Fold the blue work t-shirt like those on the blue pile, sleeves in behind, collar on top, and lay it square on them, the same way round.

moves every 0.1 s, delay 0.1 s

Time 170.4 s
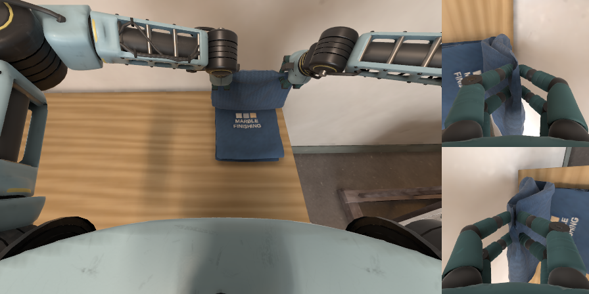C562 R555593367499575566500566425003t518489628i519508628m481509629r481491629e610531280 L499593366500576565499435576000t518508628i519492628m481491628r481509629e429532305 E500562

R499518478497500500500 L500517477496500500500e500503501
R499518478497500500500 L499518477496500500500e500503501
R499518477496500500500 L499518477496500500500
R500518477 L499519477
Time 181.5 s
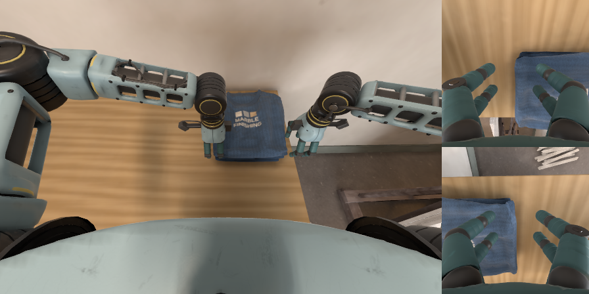C562 R561618316500600501500501400055t518465631i519536631m481536631r481465631e620546269 L494618316500600500499500600056t518536632i519464631m481464631r481536631e420543305 E500562

hold
hold
L499499499
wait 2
R501499502t500489500i500510500m500510500r500489500 L497499503501500499500t500510500i500490500m500490500r500510500
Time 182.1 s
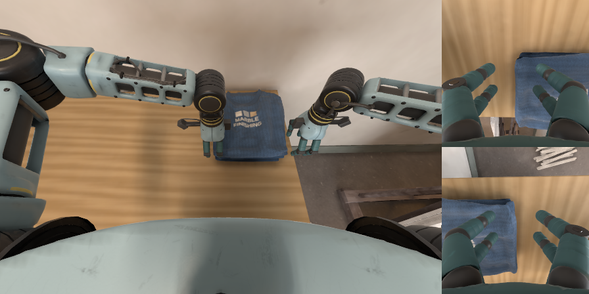C562 R562617317500600500500500400055t518465631i519536631m481536631r481465631e620545269 L494617316500600499499501600056t518536632i519464631m481464631r481536631e420543305 E500562

R504498507501500500500e499496502 L494499508
R506498513502500500500 L492498513502500500500
R508497517503500500500 L490498517503500500500
R510497521504500500500 L488498521
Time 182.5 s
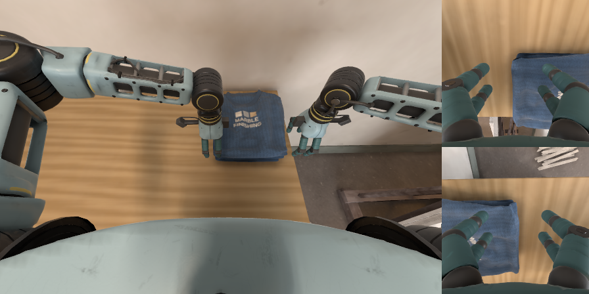C562 R563617319500600501500501400074t518454631i519545631m481545631r481455631e619545270 L492617319501600501499499600074t518545632i519455631m481455631r481545631e419543305 E500562

R511497524504500500500 L487497524504500500500
R512497528504500500500 L486497528504500500500
R513498531505500499500 L485498530505500500500
R513498534505500499500 L485499534505500500500
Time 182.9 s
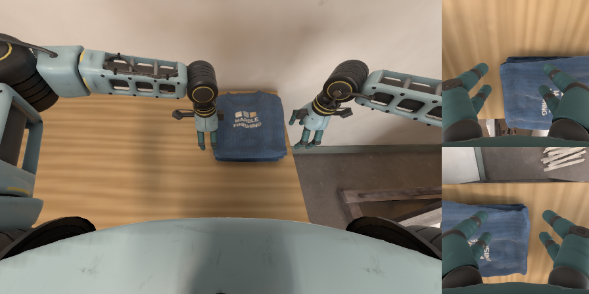C562 R567617327499600504500504400076t518454631i519546631m481546631r481454631e619545270 L489617326500600504499496600075t518546632i519455631m481454631r481545631e417543304 E500562

R514499537506500499500 L485500536506500500500
R514500539506500500500 L484501538506500500500
R513502540506499500500 L484502539506500500500
R513504541507500500500e490498515 L485504541507500500500
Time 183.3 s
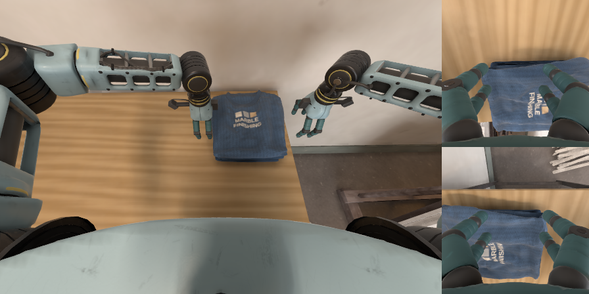C562 R571617338500600509500509400076t518454631i519546631m481546631r481454631e617545273 L484617337500600509499491600075t518546632i519455631m481454631r481545631e416544304 E500562

R512506541507500500500 L486506541507500500500e503503501
R512507541507500500500 L487508541507500500500
R511508541507500500500 L487509540507500500500
R510511539508500499500 L488511539507500500500
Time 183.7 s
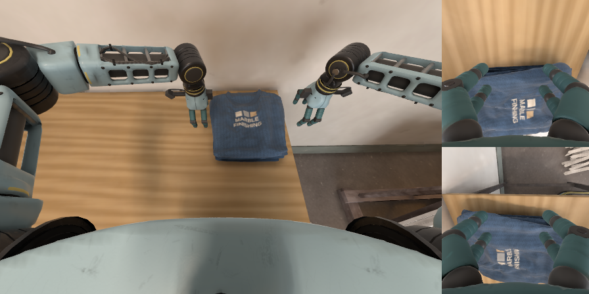C562 R575618351499599515501515401076t518454631i519546631m481546631r481454631e614544278 L481618350501599516499484599075t518546632i519455631m481454631r481545631e416544304 E500562

R508513538508500499500 L489514537508500500500
R507516535508500499500 L490516535508500500500
R506518532507500500500 L491518532508500500500
R505520528507500500500 L492520528507500500500
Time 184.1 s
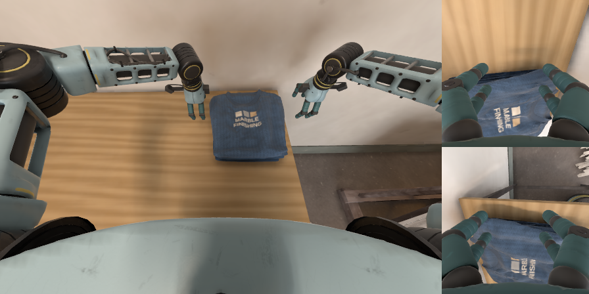C562 R578622363500597522501522403076t518454631i519546631m481546631r481454631e610546283 L477622362500597522499478597075t518546632i519455631m481454631r481545631e418547305 E500562

R504521525507500500500 L494522525507500500500
R503522522507500500500 L495523521506500500500
R502523518 L496524518505500500500
R502524515504500500500 L497524515504500500500
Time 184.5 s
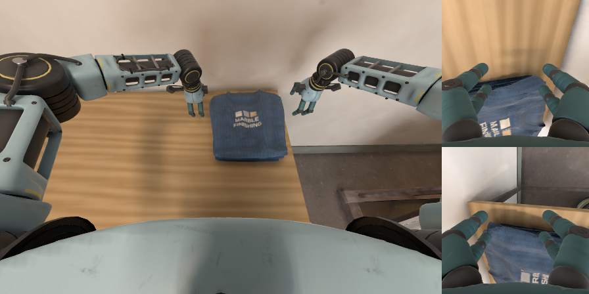C562 R579629371500596529501529404076t518454631i519546631m481546631r481454631e607549287 L476629370500596528499472596075t518546632i519455631m481454631r481545631e421551305 E500562

R501524512 L498524512
R501523509 L498523509
R500522506 L498522506
R500520504 L498520504e511511501
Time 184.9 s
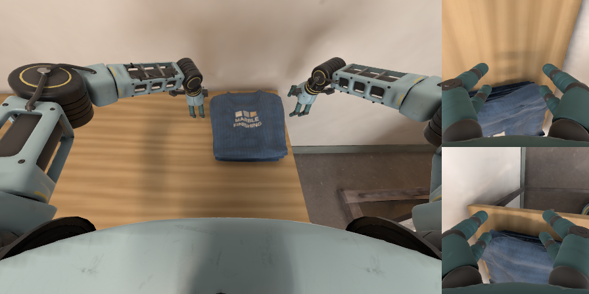C562 R580636375500595531501531405076t518454631i519546631m481546631r481454631e603554290 L475636374500595531499469595075t518546632i519455631m481454631r481545631e424556306 E500562

R500519502 L499519502
R499516501 L499516501
R499513500 L499513500
R500508499 L499509499
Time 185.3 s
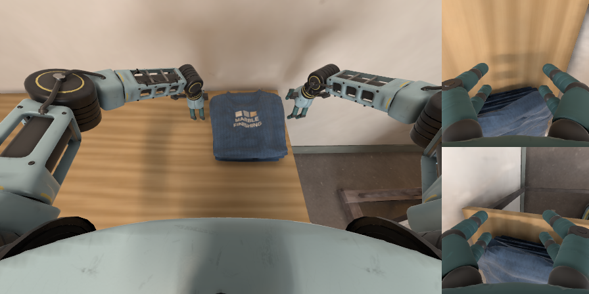C562 R580642376499595531501531405076t518454631i519546631m481546631r481454631e601557292 L475642375500595531499469595075t518546632i519455631m481454631r481545631e427559306 E500562

R499504499
hold
hold
hold
Rt500505500i500495500m500495500r500505500 Lt500495500i500505500m500505500r500495500
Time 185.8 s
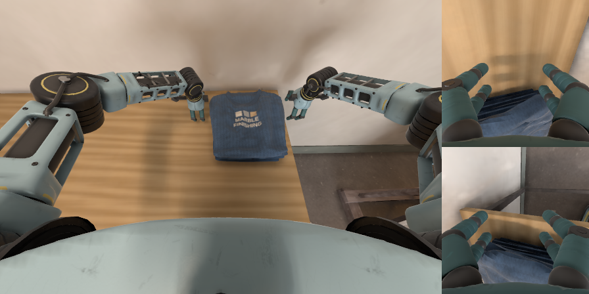C562 R580644376500595531501531405076t518454631i519546631m481546631r481454631e600558292 L475644376500595531499469595075t518546632i519455631m481454631r481545631e428560306 E500562

R499500499t500510500 L500501499t500490500i500509500m500510500
R498501499i500495500r500505500 L501502499i500504500
R497502499t500504500i500495500m500495500r500505500 L502504499t500496500i500504500m500504500r500495500
R496503499t500502500i500495500m500495500r500505500 L502504499t500498500i500504500m500503500r500495500
R496503499i500495500m500495500r500505500 L502505499i500500499m500501500r500499500
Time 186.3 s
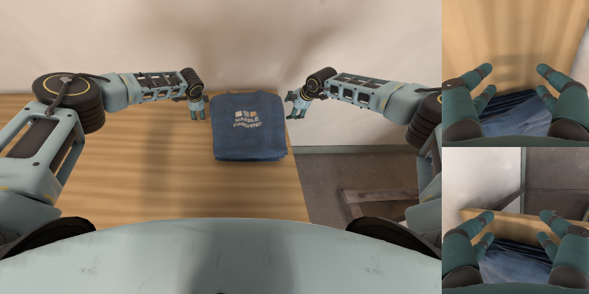C562 R580644377500595531501531405062t518463631i519541631m481541631r481459631e599558293 L475644376500595531499469595060t518537632i519460631m481463631r481541631e428561306 E500562

R495504499t500507499i500491500m500491500r500509500 L503505499t500494499i500508499m500509499r500493499
R494503499t500501500i500499500m500499500r500501500 L504505499t500500499i500501500m500501500r500499500
R493503499i500499500m500499500r500501500 L505504499i500501500r500498500
R492503499i500502500m500502500r500498500 L506504499500499500500m500497500
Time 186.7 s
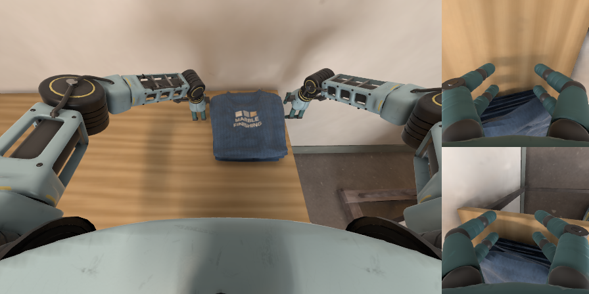C562 R579646377500595531501531405051t518467631i519534631m481534631r481466631e599559293 L476646376500595531499469595052t518534631i519465631m481467631r481536631e430562306 E500562

R492503499r500499500 L506503499t500501500
R492502499 L507503499
R492502498 L507502499
R492502498 L507502499
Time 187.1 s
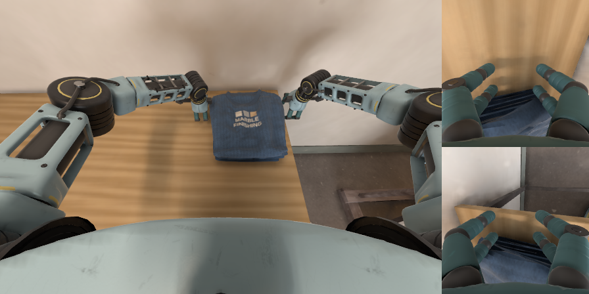C562 R577647377500595531501531405055t518464631i519535631m481536631r481464631e597560294 L478648376500595531499469595056t518536631i519464631m481464631r481536631e432563306 E500562

R491502498 L507502499
R491501499 L507502499
R491501499 L507501499
R491501499 L507501499
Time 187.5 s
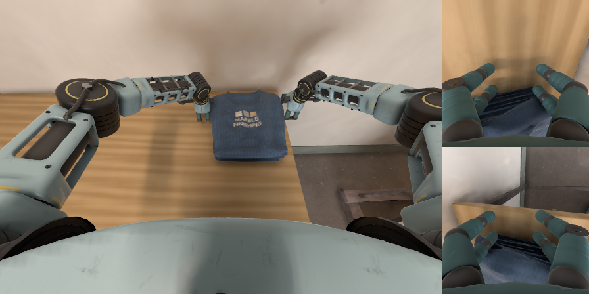C562 R574648377500595531501531405055t518464631i519536631m481536631r481464631e596560295 L481648376500595531499469595056t518536631i519464631m481464631r481536631e435564306 E500562

R491501498 L506501499
R491502498 L507501499
R491502498 L507501498
R491502499 L507501498
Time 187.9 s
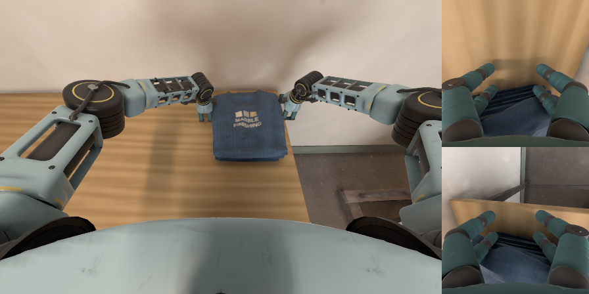C562 R572648377500595531501531405055t518464631i519536631m481536631r481464631e595560295 L483649376500595531499469595056t518536631i519464631m481464631r481536631e437565306 E500562

R492501499 L506501498
R493501499 L505501499
hold
hold
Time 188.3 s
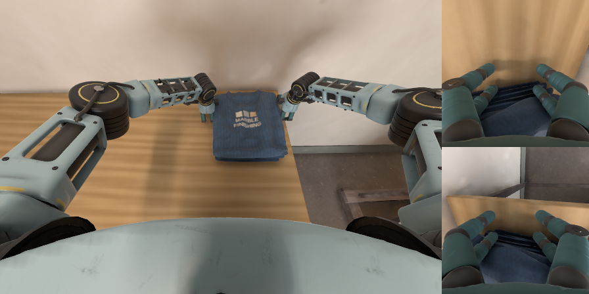C562 R570649377500595531501531405055t518464631i519536631m481536631r481464631e594561296 L485650376500595531499469595056t518536631i519464631m481464631r481536631e439566306 E500562

hold
L499499498
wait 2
R501499499 L498499499
R502499499 L497499499
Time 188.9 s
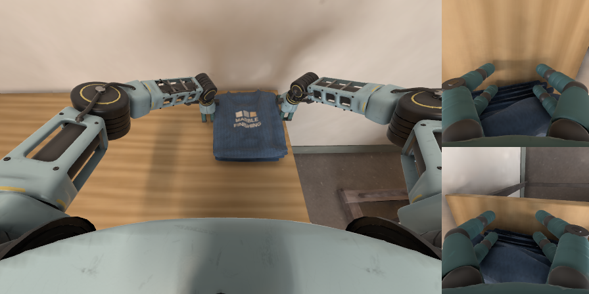C562 R569649377500595531501531405055t518464631i519536631m481536631r481464631e594561296 L486650376500595531499469595056t518536631i519464631m481464631r481536631e439566306 E500562

R504499499 L495499499
R505498498 L493499498
R507498498 L491499498
R508498498 L490500498
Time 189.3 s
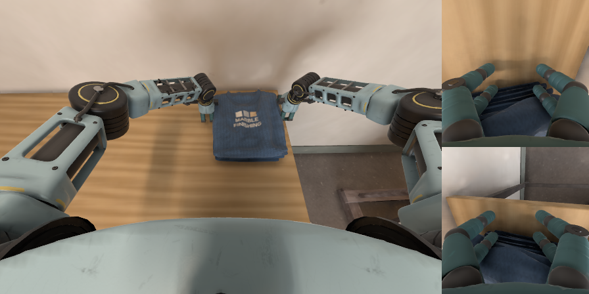C562 R570649377500595531501531405055t518464631i519536631m481536631r481464631e594561296 L484650376500595531499469595056t518536631i519464631m481464631r481536631e439566306 E500562

R509499499 L489500498
R510499499 L488500498
R510499499 L488499498500500501500
R510499499 L489499498
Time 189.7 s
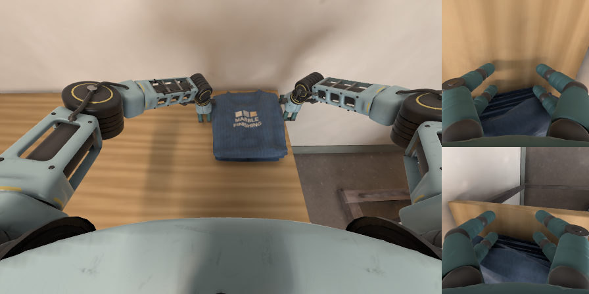C562 R573649377500595531501531405055t518464631i519536631m481536631r481464631e595561295 L481650376500595531499469595056t518536631i519464631m481464631r481536631e436565306 E500562

R509499499 L489499498
R508499499 L490499498
R506498499 L492499498
R504498498 L494499499
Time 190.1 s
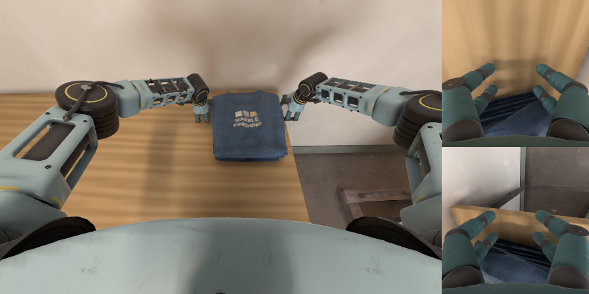C562 R576649377500595531501531405055t518464631i519536631m481536631r481464631e596561294 L478650376499595531499469595056t518536631i519464631m481464631r481536631e433565306 E500562

L496499499e501498500
R501499498
hold
hold
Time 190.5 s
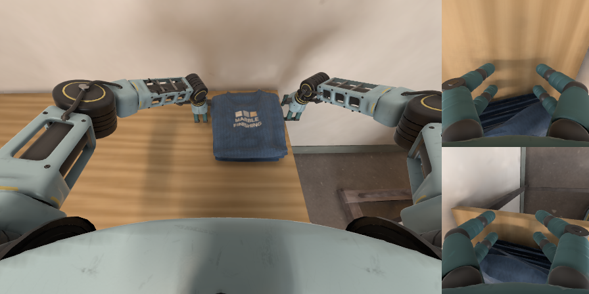C562 R577649377500595531501531405055t518464631i519536631m481536631r481464631e597561294 L477650376499595531499469595056t518536631i519464631m481464631r481536631e433565306 E500562

hold
R500496499498500500500 L498496498499501498500
R500492498496500500500 L497492497497501496500
R501488498493500501500 L497488496495501494500
R501486497492500502500 L497486495493501492500
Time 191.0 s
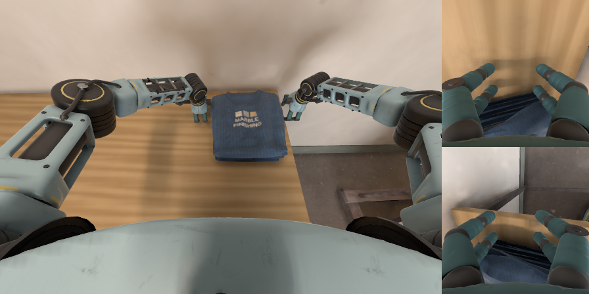C562 R578649377499595530501530405055t518464631i519536631m481536631r481464631e597561294 L477649376500595530499470595056t518536631i519464631m481464631r481536631e432564306 E500562

R500485497490500503500 L497485495492501491500
R500485497490500503500 L497486496492501490500
R499487498489500503500 L499488497492501490500
R498489498490499503500 L499490498492501490500
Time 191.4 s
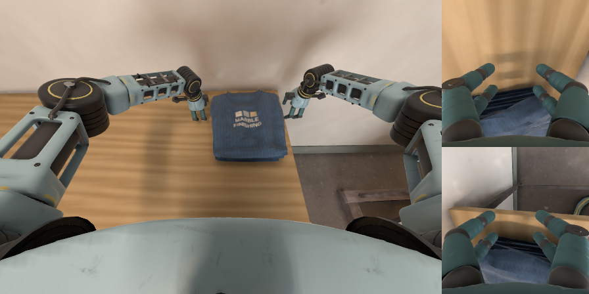C562 R578645376497598521500521402055t518464631i519536631m481536631r481464631e595560295 L477645374509597523498477597056t518536631i519464631m481464631r481536631e428563305 E500562

R497492498491499503500 L500492498492501491500
R497494498493500502500 L500494499494501492500
R497496498495500501500 L502496498
R496498498 L503498498498500497500
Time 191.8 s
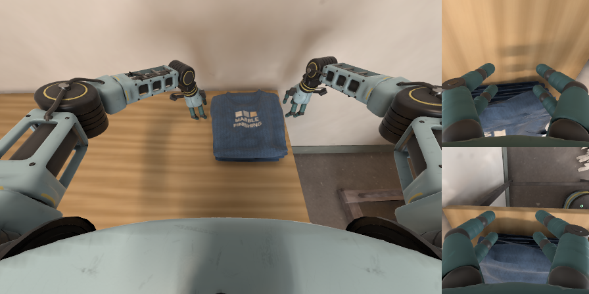C562 R578642376494599511500511401055t518464631i519536631m481536631r481464631e591561298 L477643374518597515497486599056t518536631i519464631m481464631r481536631e427564305 E500562

R495499498 L504499498
R494499498 L505499498
R493499498 L506499499
R492499498 L507499499
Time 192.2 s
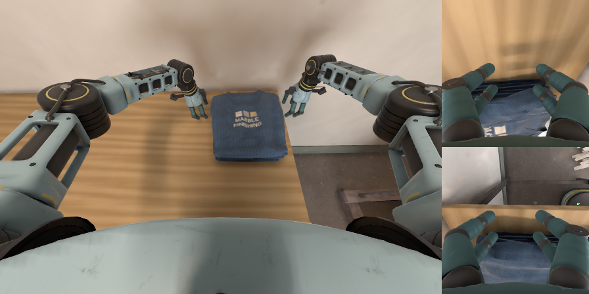C562 R577642376494599508500508400055t518464631i519536631m481536631r481464631e589561299 L478643374521597513497488599056t518536631i519464631m481464631r481536631e428565305 E500562

R491499498 L507499499
R491499499 L507499499
R490499499 L508499498
R490499498 L509499498
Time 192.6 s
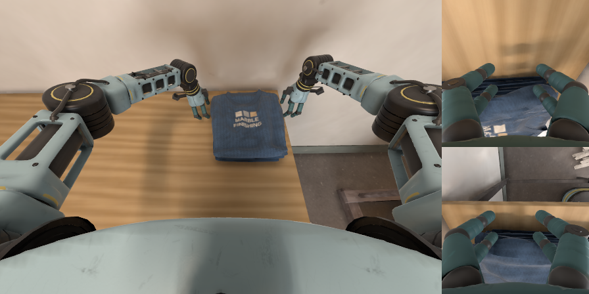C562 R574642376494599508500508400055t518464631i519536631m481536631r481464631e588561299 L480643374521597513497488599056t518536631i519464631m481464631r481536631e430565305 E500562

R490499498 L509499498
R490499498 L509499499
R490498498 L509499499
R490498498 L510499498
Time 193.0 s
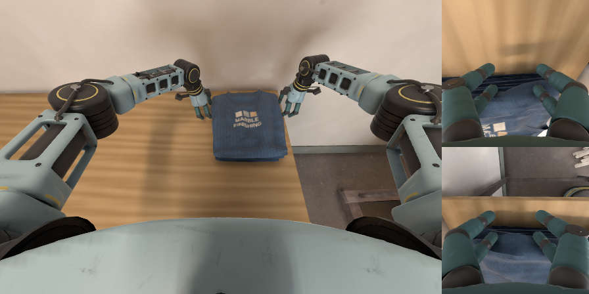C562 R571642376494599508500508400055t518464631i519536631m481536631r481464631e588561299 L483643374521597513497488599056t518536631i519464631m481464631r481536631e432565305 E500562

R489499498 L509499498
R489499498 L509499498
R489499498 L509499499
R490499499 L508500499
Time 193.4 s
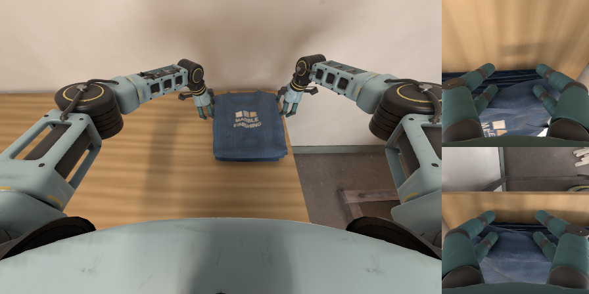C562 R568642375494599508500508400055t518464631i519536631m481536631r481464631e587561300 L486642374521597513497488599056t518536631i519464631m481464631r481536631e434565306 E500562

R491499499 L508500499
R491499499 L508500498
R492499498 L507499498
R492499498 L506499498
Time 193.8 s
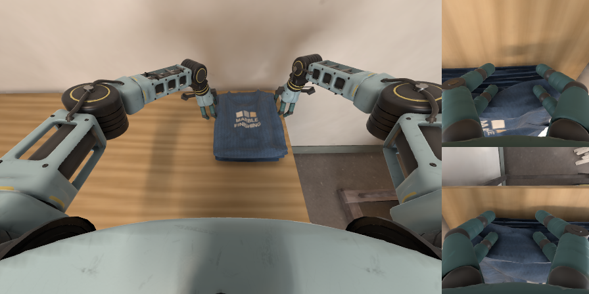C562 R566642376494599508500508400055t518464631i519536631m481536631r481464631e586561300 L489643374521597513497488599056t518536631i519464631m481464631r481536631e437566306 E500562

R493499498 L505499498
R494499498 L505499498
Lm500499500
hold
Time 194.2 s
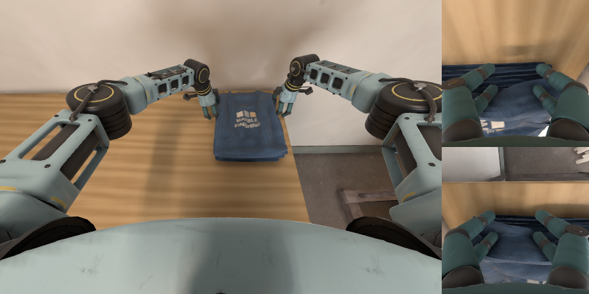C562 R564642376494599508500508400055t518464631i519536631m481536631r481464631e585561301 L491643374521597513497488599056t518536631i519464631m481464631r481536631e439566306 E500562

hold
hold
hold
Rm500501500
hold
Lr500501500
Rm500501499
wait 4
Rm500500501 Lm500498500
hold
hold
Lm500499500
hold
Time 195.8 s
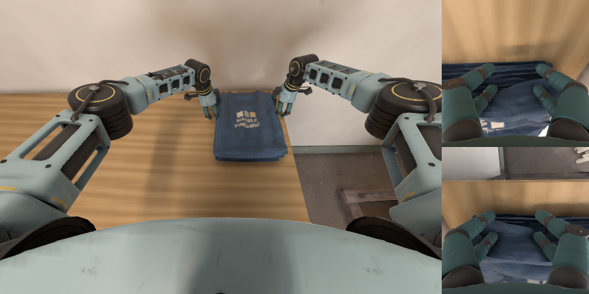C562 R563642375494599508500508400055t518464631i519536631m481536631r481464631e585561301 L491643374521597513497488599056t518536631i519464631m481463631r481536631e439566306 E500562

hold
hold
hold
Rm500499500
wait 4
R500498499 L498499498
R501498499 L497499498m500500501
R502498499 L496499498
R503498498 L496498498
R504498498 L495498498
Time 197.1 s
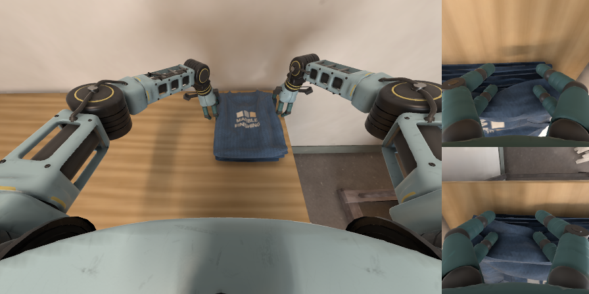C562 R564642376494599508500508400055t518464631i519536631m481536631r481464631e585561301 L491643374521597513497488599056t518536631i519464631m481464632r481536631e439566306 E500562

R505498498 L494498498m500500499
R506497498 L493498498
R507497498 L492497498r500499500e497496502
R508497498 L490497498r500499500
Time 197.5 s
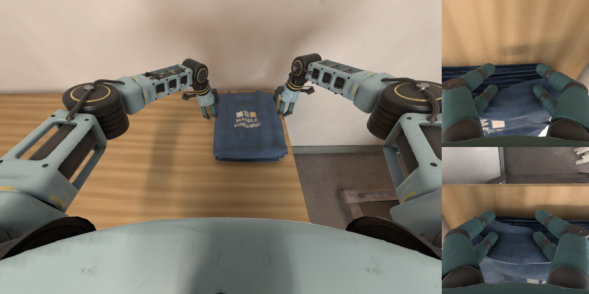C562 R565642375494599508500508400055t518464631i519536631m481536631r481464631e586561300 L489642374521597513497488599056t518536631i519464631m481464631r481536631e437566306 E500562

R509497498500500501500 L489497498r500499500
R510497498 L488497498r500501500
R511497498 L487497498r500501500
R512497498 L487497498
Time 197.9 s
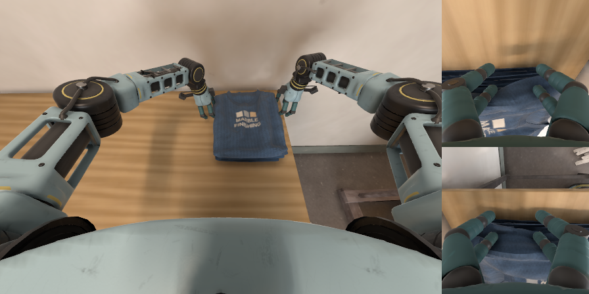C562 R568641375493599508500508400055t518464631i519536631m481536631r481464631e587560300 L486641374521597513497488599056t518536631i519464631m481464631r481536631e434564306 E500562

R513497498 L486497498
R513496498 L486497499
R513496498 L486497498
R512496499 L486496499
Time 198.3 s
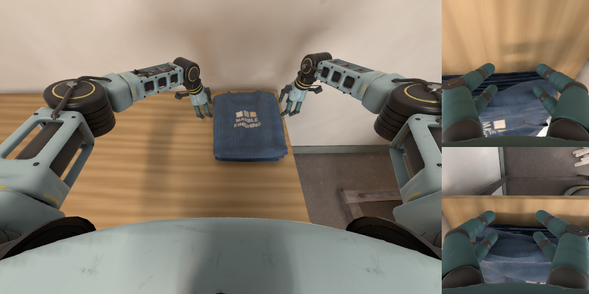C562 R572640375493599508500508400055t518464631i519536631m481536631r481464631e589560299 L482641374521597513497488599056t518536631i519464631m481464631r481536631e431564306 E500562

R512497499 L486497498
R512497499 L487497498
R511497498 L487497498
R510497498 L489497498
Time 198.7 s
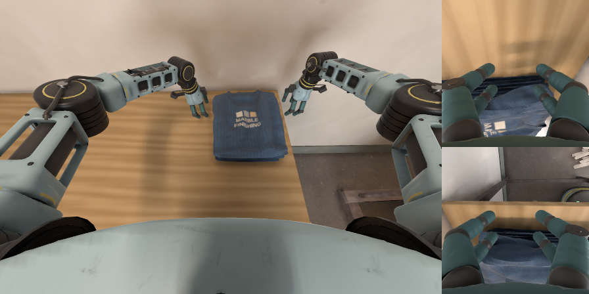C562 R576640375493599508500508400055t518464631i519536631m481536631r481464631e590560298 L478640374521597513497488599056t518536631i519464631m481464631r481536631e427563305 E500562

R508497498 L490497499
R507498499 L492498499499500500500
hold
hold
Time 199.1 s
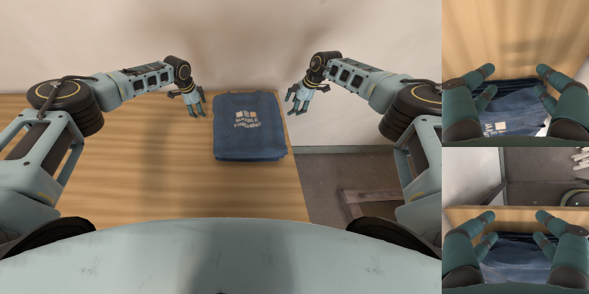C562 R579639376493599508500508400055t518464631i519536631m481536631r481464631e591560298 L476639374521597512497488599056t518536631i519464631m481464631r481536631e425563305 E500562

R500499498
hold
L499499498
hold
R499498498t500497500i500503500m500503500r500497500 Lt500503500i500497500m500497500r500503500
R499495498 L499497498
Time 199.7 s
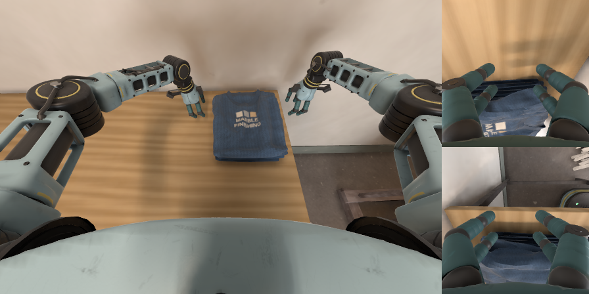C562 R579639375493599508500508400055t518464631i519536631m481536631r481464631e591560298 L475640374521597512497489599056t518536631i519464631m481464631r481536631e425563305 E500562

R499492498t500495500i500505500m500505500r500495500 L498495498500500501500t500505500i500495500m500494500r500505500
R498488497e501493501 L498492496i500496500
R497486497500500499500t500495500i500505500m500505500r500495500e501490500 L497490495500500502500t500505500i500495500m500495500r500505500
R495483497i500504500 L497487493499500502500t500504500i500495500m500496500r500505500
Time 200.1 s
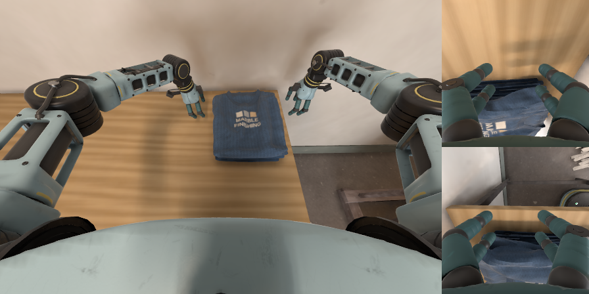C562 R579637375493599508500508400064t518460631i519540631m481540631r481460631e592559298 L475639374520597512497489599065t518541631i519460631m481459631r481540631e425562305 E500562

R493481496t500495500i500506500m500506500r500495500 L496485492499500502500t500505500i500495500m500495500r500505500
R490480496499500499500i500504500m500504500r500496500 L495483490498500502500t500505500i500495500m500495500r500505500
R488479495t500495500i500506500m500506500r500494500 L494481488498500503500t500505500i500495500m500495500r500505500
R485480495499500499500i500504500m500504500r500496500 L493480485498500503500t500505500i500494500m500494500r500506500
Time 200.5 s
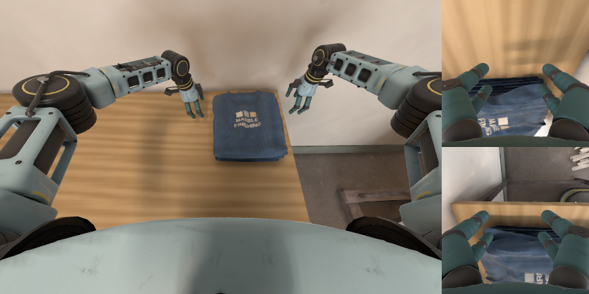C562 R578633375494599508500508400074t518455632i519545631m481545631r481456631e593555297 L474635372518598511497489599075t518546631i519455631m481455631r481545631e422560305 E500562

R482480495t500495500i500505500m500505500r500494500 L493478482498501503500t500504500i500495500m500495500r500505500e487484498
R479482494499500499500r500496500 L492477479498501503500t500505500i500494500m500494500r500506500
R475483494t500496500i500505500m500505500r500495500 L491477476498501504500t500505500i500495500m500495500r500505500
R473486494499500498500 L490477472497500504500t500506500i500494500m500494500r500506500
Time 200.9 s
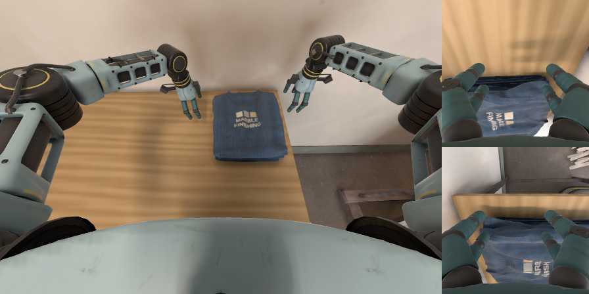C562 R573627374495600507500507400083t518450632i519549631m481549631r481450631e594552297 L472629367515598509498491600086t518551631i519449631m481449631r481551631e417555304 E500562

R471488494 L489477470497500504500t500505500i500495500m500495500r500505500
R470491494 L488477467497500504500t500505500i500494500m500494500r500506500
R469493494499500499500 L487477464497500504500t500505500i500494500m500494500r500506500
R470496495499500499500 L486477461497500504500t500505500i500494500m500494500r500506500e478483488
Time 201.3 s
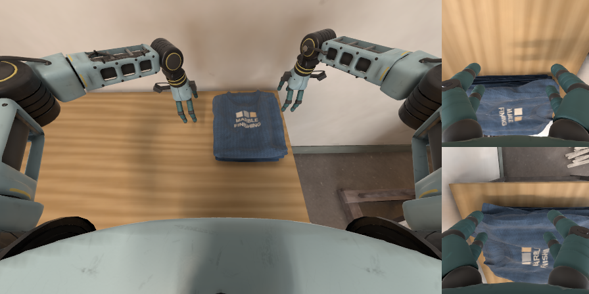C562 R565623372496600507500507400089t518448632i519553631m481553631r481447631e592550298 L469622359511599507498493600099t518558631i519443631m481443631r481558631e411550301 E500562

R472499495 L486479459497500504500t500505500i500495500m500495500r500505500
R474502495499499499500 L486480458497501504500t500505500i500495500m500495500r500505500
R477504496 L486481457497501504500
R480506496499500499500 L487482458497501504500
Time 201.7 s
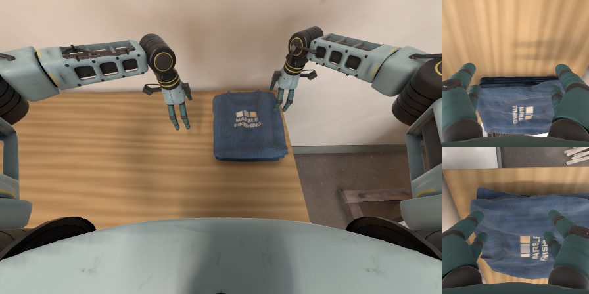C562 R556622371497600505500505400089t518448632i519553631m481553631r481447631e589549300 L465615348507600505498495600112t518565631i519436631m481436631r481564631e403545297 E500562

R484508497 L487484458497500504500
R487509497500500499500 L488486461497500503500
R490510497500500499500 L488488463497500503500
R492510497 L490489466
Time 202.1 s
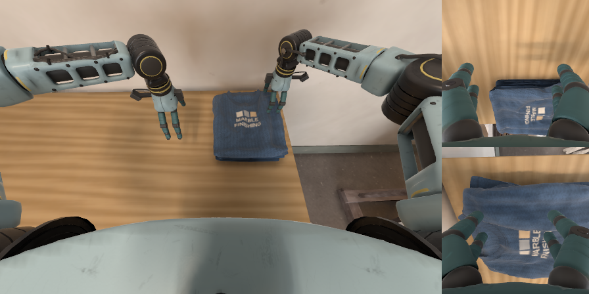C562 R551625371499600505501505400089t518448632i519553631m481553631r481447631e586550302 L461610335503600503499497600112t518566631i519434631m481434631r481566631e396542292 E500562

R495510498500500499500 L491491470498500502500e488494488
R497508498 L493493475498500502500
R499507499500500499500 L494494480
hold
